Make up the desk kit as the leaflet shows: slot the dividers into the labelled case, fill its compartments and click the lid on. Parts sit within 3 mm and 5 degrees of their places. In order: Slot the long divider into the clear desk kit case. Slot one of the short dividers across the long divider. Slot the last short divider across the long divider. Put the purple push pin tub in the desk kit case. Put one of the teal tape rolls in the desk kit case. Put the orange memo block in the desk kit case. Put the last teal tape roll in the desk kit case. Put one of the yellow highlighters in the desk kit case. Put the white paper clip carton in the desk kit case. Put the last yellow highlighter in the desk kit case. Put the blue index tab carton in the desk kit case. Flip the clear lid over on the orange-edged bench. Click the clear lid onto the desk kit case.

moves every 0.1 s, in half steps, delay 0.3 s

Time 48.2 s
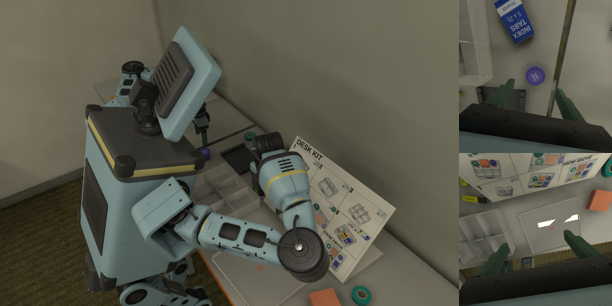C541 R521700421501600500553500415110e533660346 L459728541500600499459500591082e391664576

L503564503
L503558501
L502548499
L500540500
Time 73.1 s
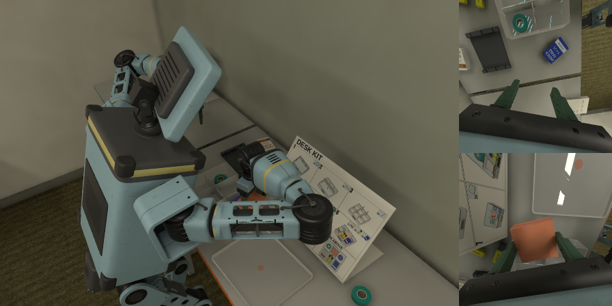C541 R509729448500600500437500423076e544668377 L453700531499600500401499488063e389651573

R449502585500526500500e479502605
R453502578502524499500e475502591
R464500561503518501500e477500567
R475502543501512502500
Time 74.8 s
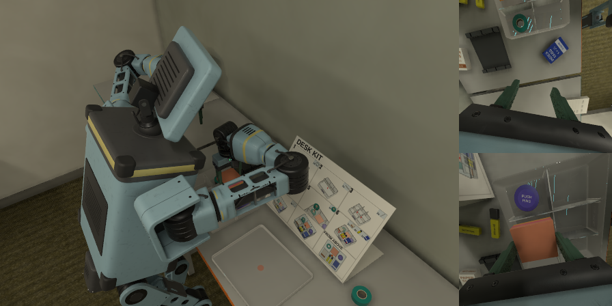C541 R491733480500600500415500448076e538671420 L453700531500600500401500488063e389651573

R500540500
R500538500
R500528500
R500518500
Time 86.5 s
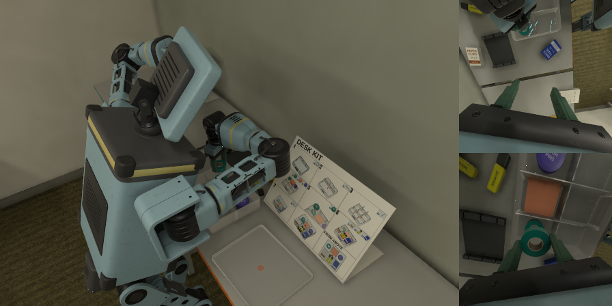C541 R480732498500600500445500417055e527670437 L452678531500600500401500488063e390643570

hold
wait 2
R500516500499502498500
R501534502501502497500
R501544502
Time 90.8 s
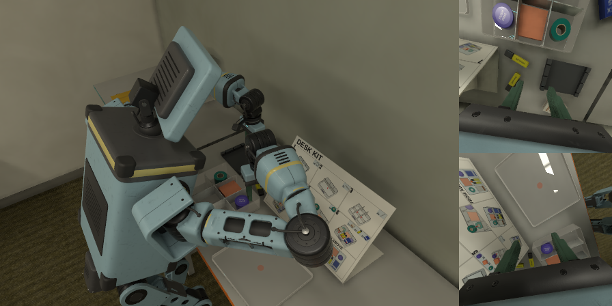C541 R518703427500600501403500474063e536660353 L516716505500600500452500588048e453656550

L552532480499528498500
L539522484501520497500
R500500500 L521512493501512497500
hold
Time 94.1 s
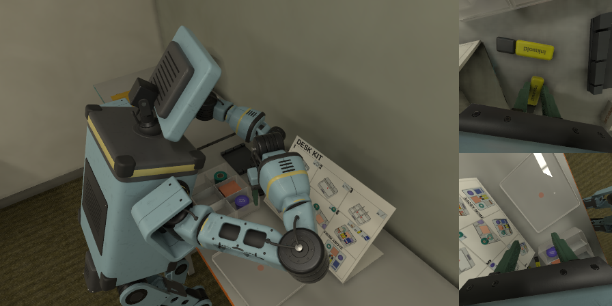C541 R522700421500600500402500480063e533660346 L534752497500600500486500599023e468680532

L455426482499492503500
L421462468498486505500
L403486460498484507500
L396500458498484507500
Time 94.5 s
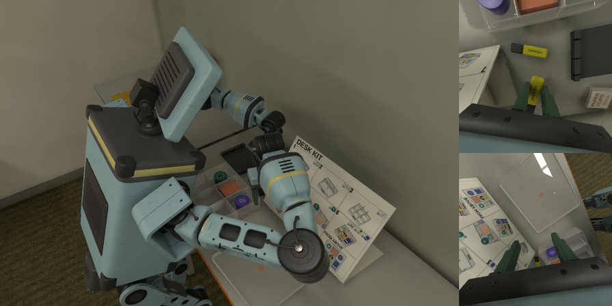C541 R522700421500600500402500480063e533660346 L532732496500600500485500599023e467668535

L396508458498482505500
L396508458498482505500
L396508456498484507500e484488516
L396506456498484507500e489488510
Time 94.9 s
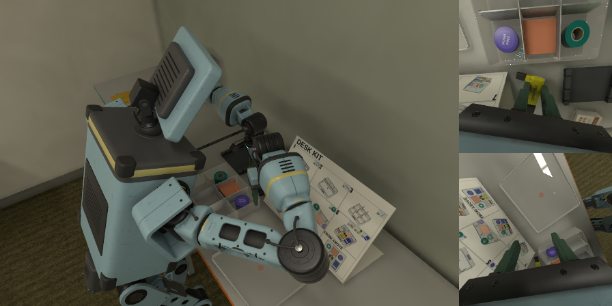C541 R521700421500600500402500480063e533660346 L511730488497600499473500596023e461663543

L396506456496482508500e492492507
L396508458496482508500
L399506459498484505500
L403506460498484505500
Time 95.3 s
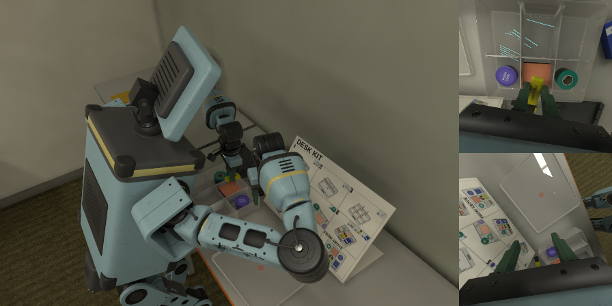C541 R521700421500600500402500480063e533660346 L488731478494600497461500592023e457660547

L423506468498488505500
L448504478499492504500
L473502488
hold
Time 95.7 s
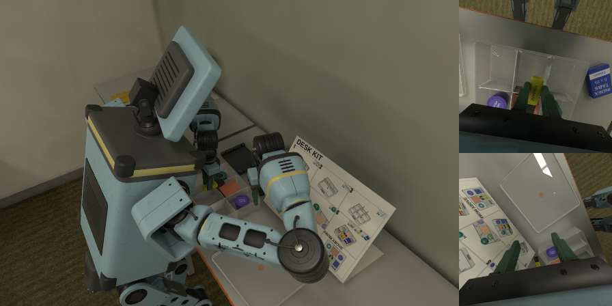C541 R521700421500600500402500480063e533660346 L466732470491599494450500586023e457660547

L499500498
hold
L500500500
hold
hold
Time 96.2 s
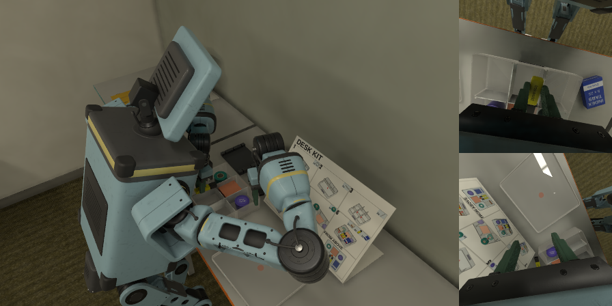C541 R521700421500600500402500480063e533660346 L461733468490599494448500585023e458660545

L497510497495498504500
L494522496492498507500
L495528498
L497526499
L499526498500500500500e505510496
L500528500
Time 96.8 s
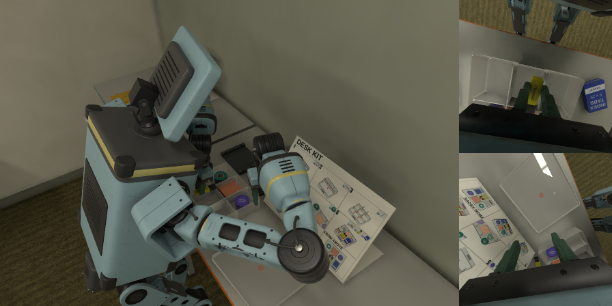C541 R521700421500600500402500480063e533660346 L461735467487599491447501585023e458663546

L500528500
L500526500
L500526500
L500526500
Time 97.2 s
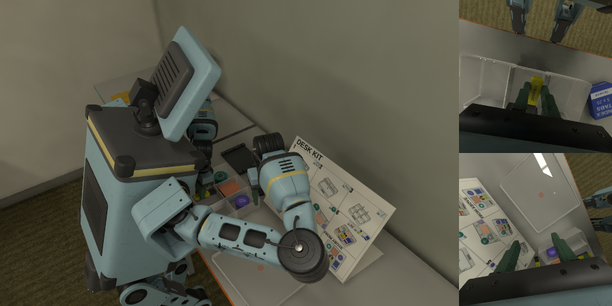C541 R521700421500600500402500480063e533660346 L461741467486599490447501585023e459666546

L500522500
L501518502
hold
L500502500
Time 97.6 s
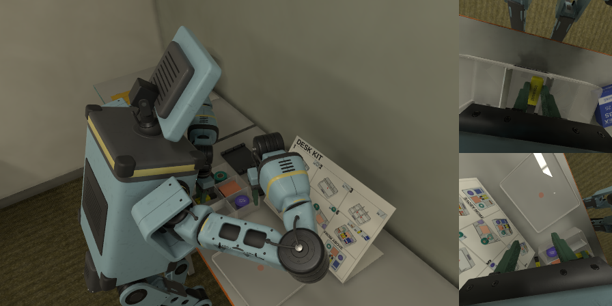C541 R521700421500600500402500480063e533660346 L460747467486599490447501585023e460671545

hold
hold
L500502500500500500510
L500502500500500500505
L500500500
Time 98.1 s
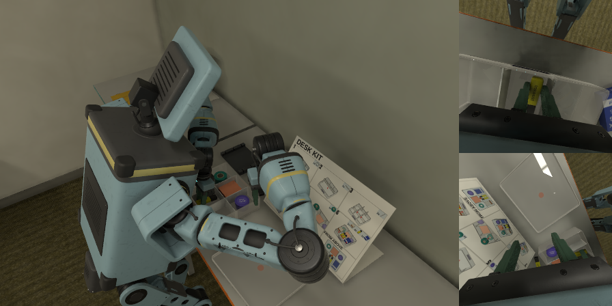C541 R521700421500600500402500480063e533660346 L461749467487599490447501585023e460672545

hold
L500500500500500500491
hold
hold
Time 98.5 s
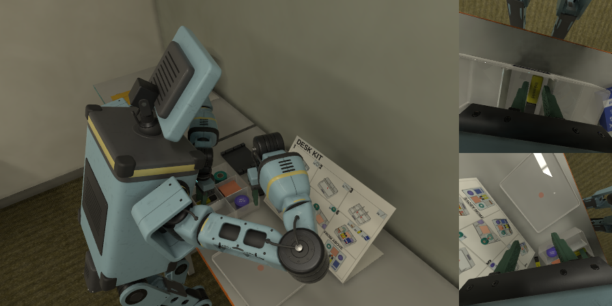C541 R521700421500600500402500480063e533660346 L461750467487599490447501585028e460672545

hold
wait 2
L502468499
L503436501500500500540
L507422508500498500540e484444514
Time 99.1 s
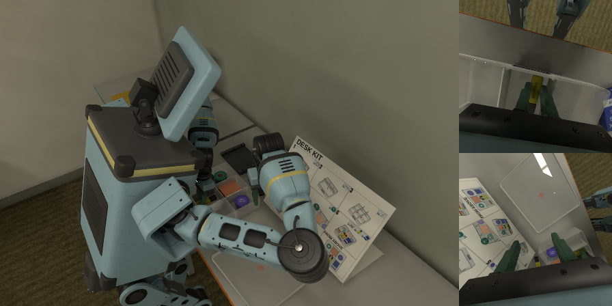C541 R521700421500600500402500480063e533660346 L461750467487599490447501585019e460672545

L516422516500494500540e477444519
L533444535503484501540
L553472554504470501530
L564490567504464499500
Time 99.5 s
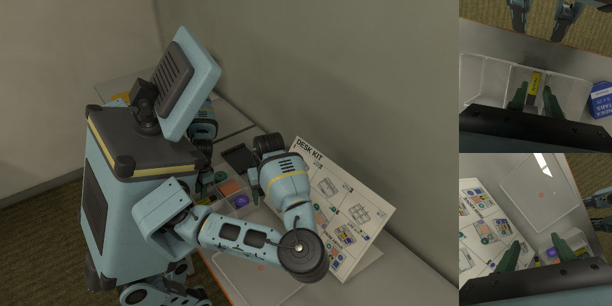C541 R521700421500600500402500480063e533660346 L461738468487599490446501584039e458664547

L570498573506464498500
L571500575506464500500
L570500573506464498500
L570502573506464498500e480496515
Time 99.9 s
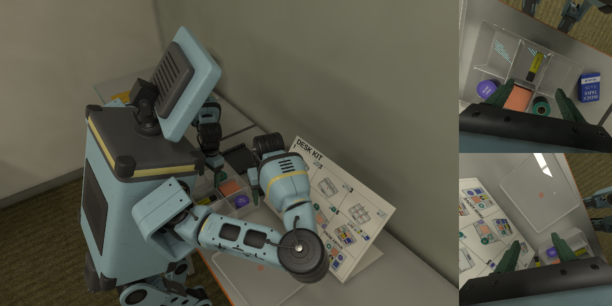C541 R522700421500600500402500480063e533660346 L472730478489599490431500572083e450659554

L569502576506464498500e486494509
L568500574506466498500
L568500574506466498500
L570500573506464498500
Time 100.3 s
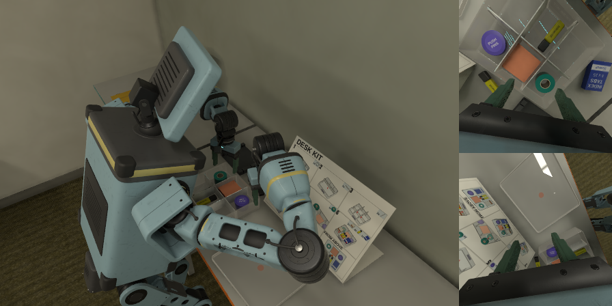C541 R521700421500600500402500480063e533660346 L487730495492599491414498550083e444660559

L570500573506464498500
L570500573506464498500
L571500575508464497500
L571500575508464497500
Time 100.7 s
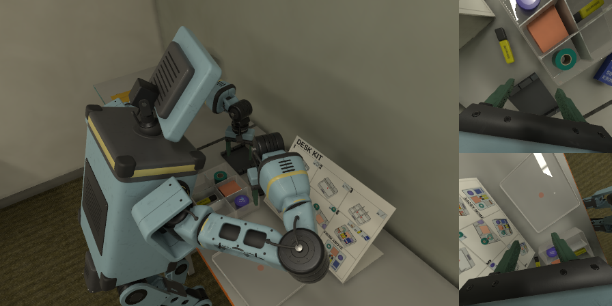C541 R521700421500600500402500480063e533660346 L502730511495600493403497525083e444660559

L568500574506464498500
L567500572506466498500
L566500568506468498500
L553500554506474498500
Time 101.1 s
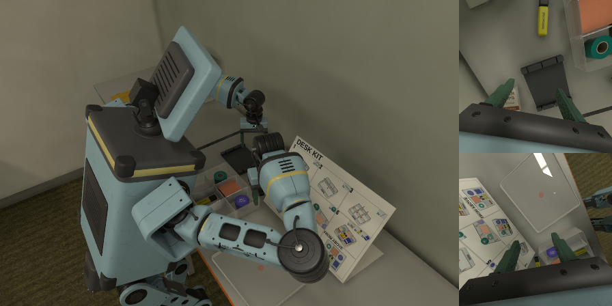C541 R521700421500600500402500480063e533660346 L518729528498600496400498497083e448662556

L536500536505482496500
L519498519503490497500
hold
hold
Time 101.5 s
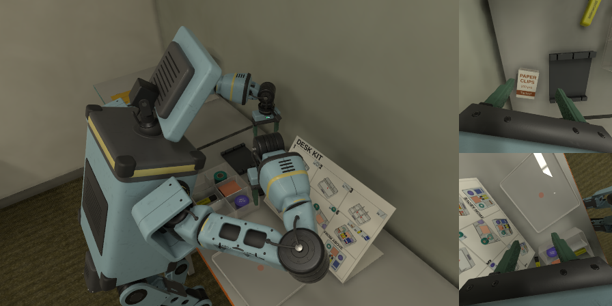C541 R522700421500600500402500480063e533660346 L531729543499600499404498473083e456666550

hold
hold
hold
hold
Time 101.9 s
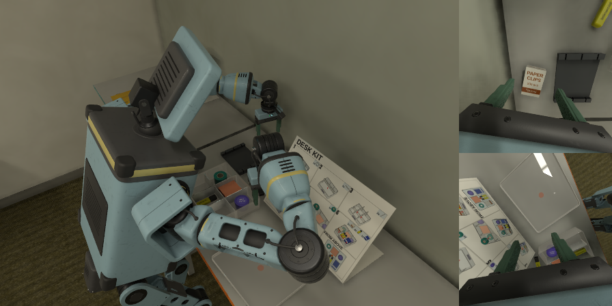C541 R521700421500600500402500480063e533660346 L534729545500600500405500469083e457666548

L502530499
L503560501
L501574502
L502568499
L501558497
L500542500
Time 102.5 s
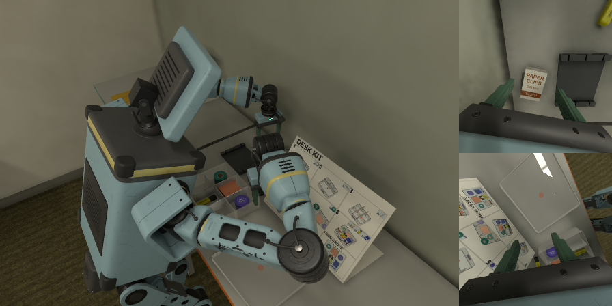C541 R521700421500600500402500480063e533660346 L534736545500600500405500469083e458670548

L500522500
L500508500
hold
hold
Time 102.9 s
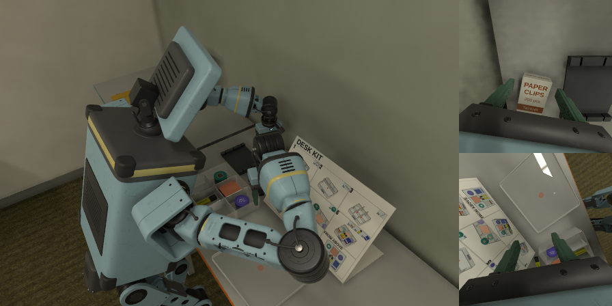C541 R522700421500600500402500480063e533660346 L534748545500600500405500469083e459677546

hold
L500500500500500500460
L500500500500500500460
L500500500500500500460
L500498500500500500460
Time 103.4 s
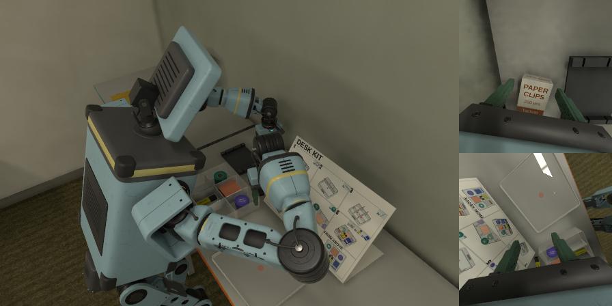C541 R521700421500600500402500480063e533660346 L534750545500600500405500469083e459677546

L500500500500500500490e501492497
L500500500500500500490
L500500500500500500490
hold
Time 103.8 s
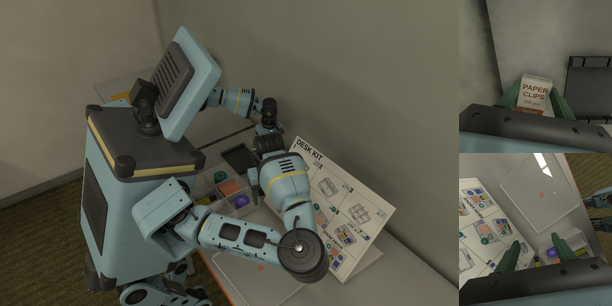C541 R521700421500600500402500480063e533660346 L534749545500600500405500469059e459677546

hold
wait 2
L500468500
L500434500
L500410500
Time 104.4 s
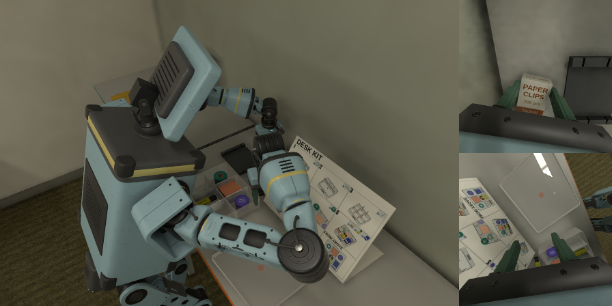C541 R521700421500600500402500480063e533660346 L534750545500600500405500469058e459676546

L500408500
L502422499
L500446500
L500474500
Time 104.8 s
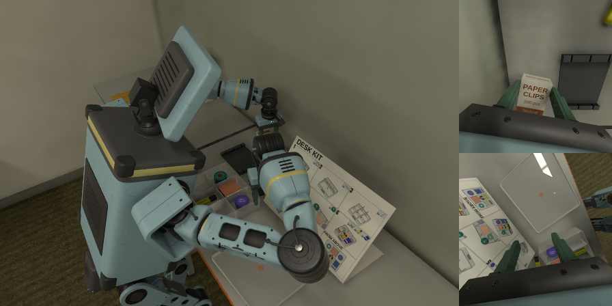C541 R521700421500600500402500480063e533660346 L534735545500600500405500469058e458670547

hold
L500500500
hold
B499500500
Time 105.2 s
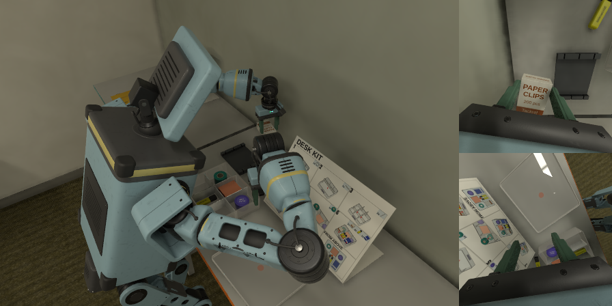C541 R521700421500600500402500480063e533660346 L534725545500600500405500469058e457663547

B491500500
B478500499
B463500499
B451499499
B445499499
B445500498
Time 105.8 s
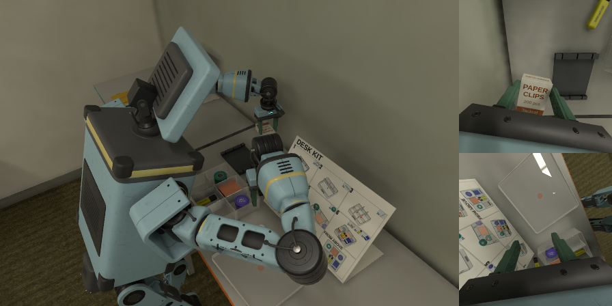C541 R519701419499600500402499480063e529660344 L531726544499600499405499469058e454664545

B450500498
B460500499
B473500500
B489500500
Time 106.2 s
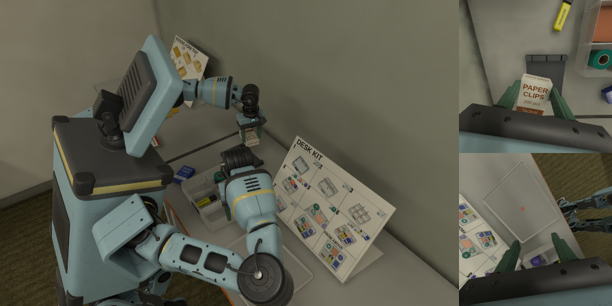C541 R498700405500600500402500480063e509660331 L511724530500600500405500469058e435663532

hold
hold
L503502501
hold
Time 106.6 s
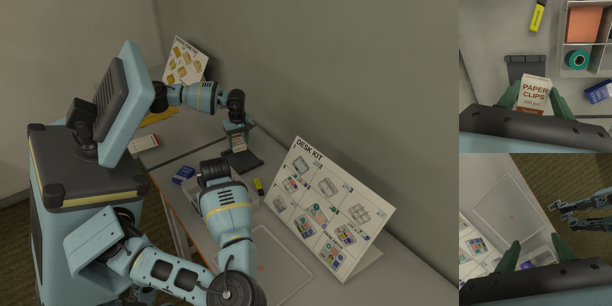C541 R486700398500600500402501481063e498660324 L500724522501600500405501469058e424663526

hold
hold
hold
hold
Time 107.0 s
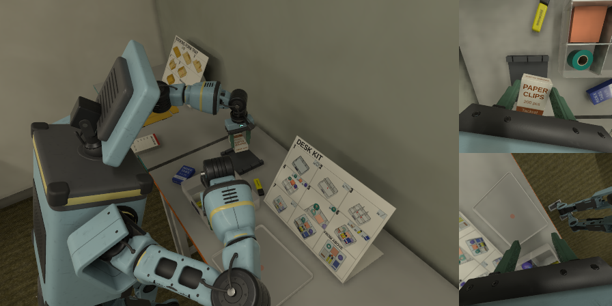C541 R488700399500600500402500481063e499660324 L501725523500600500405500469058e425663526

hold
L494500496500516500500
L490500491500530500500
L488500489499536503500
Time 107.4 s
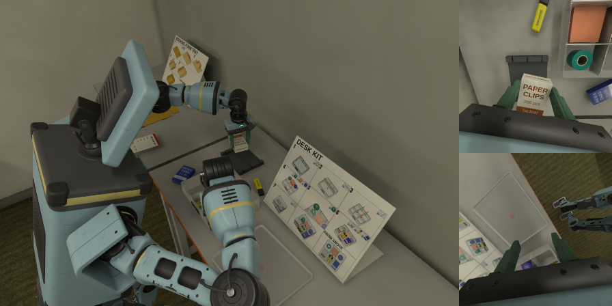C541 R488700399500600500402500481063e499660324 L501725523500600500405500469058e424663526

L488500489499538503500
L488502489498538501500
L488502489498536501500
L488502489499536503500
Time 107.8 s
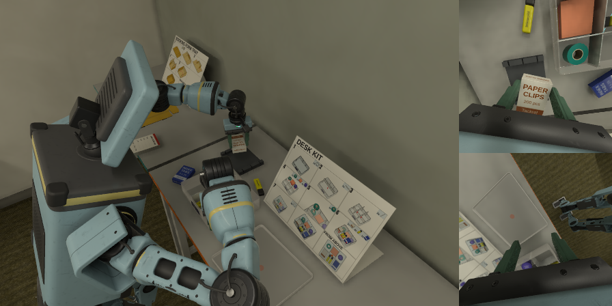C541 R488700399500600500402500481063e499660324 L499725522499600500401499488058e423663527

L487500488501538502500
L487500488500538500500
L488500489498536501500
L488502491498536501500
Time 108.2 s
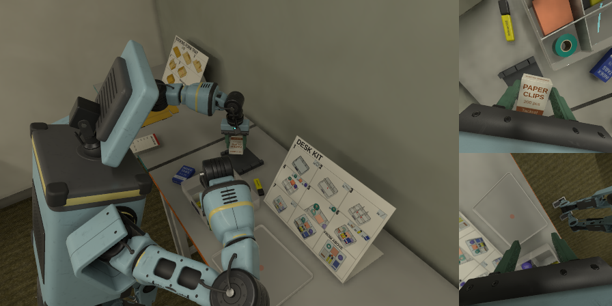C541 R488700399500600500402500481063e499660324 L497725519498600499401498516058e422663529

L488502489499538503500
L488500489499538503500
L488500489498536501500
L488500489500536500500
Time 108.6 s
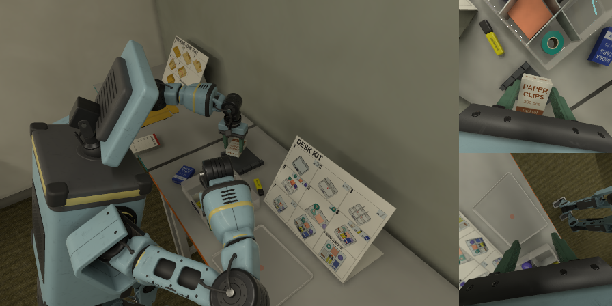C541 R488700399500600500402500481063e499660324 L494726517498600499410498544058e420663531

L488500489500538500500
L488500489498538501500
L488502489499536503500
L488502489501536502500
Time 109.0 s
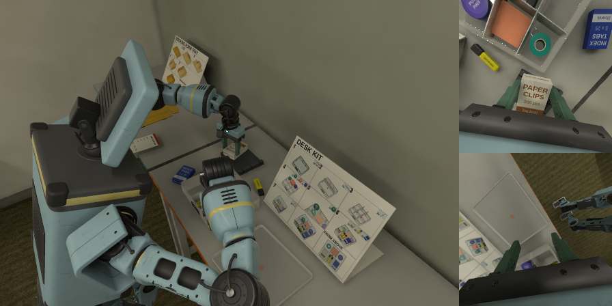C541 R488700399500600500402500481063e499660324 L491726515496600499427498568058e419664532

L488500489500538500500
L488500489498538501500
L488500489498536501500
L488500489498536501500e495494504
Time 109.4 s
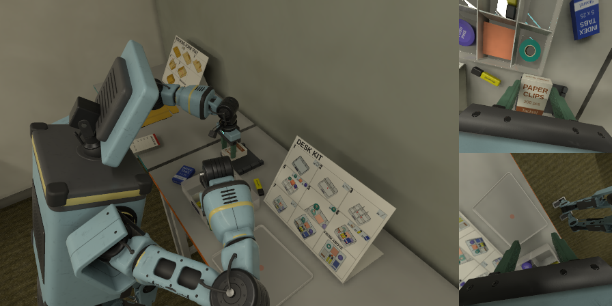C541 R488700399500600500402500481063e499660324 L489726512495600500449498586058e417664533

L488500489499538503500
L488500489499538503500
L488502489498538501500
L488502491500536500500
